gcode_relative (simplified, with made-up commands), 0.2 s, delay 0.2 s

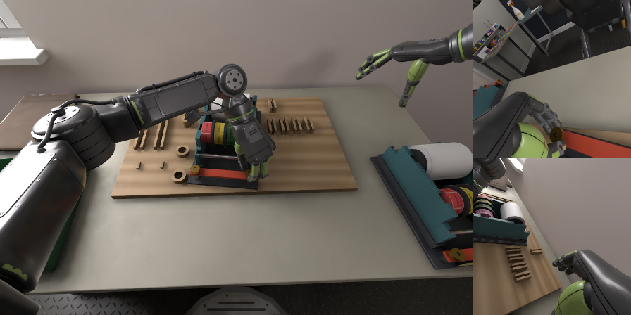R 569 -354 220, 6 19 -98, 71 68 18, 96, tips 15 -12 123, 21 106 124, 4 107 126, -12 107 121, -28 104 102. L 424 -35 76, -1 0 -100, 81 59 -1, 15, tips 19 -31 124, 25 -62 126, 6 -60 125, -10 -42 56, -22 -41 51. Base. Head 0 52. Camera 99 -3 546, 62 0 -79, 0 -100 0

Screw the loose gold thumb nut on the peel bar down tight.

T1 G91 G1 X0.0 Y-0.3 Z-0.2
T2 G91 G1 X0.6 Y-0.7 Z0.0 A0.0 B0.0 C0.0 S0.5
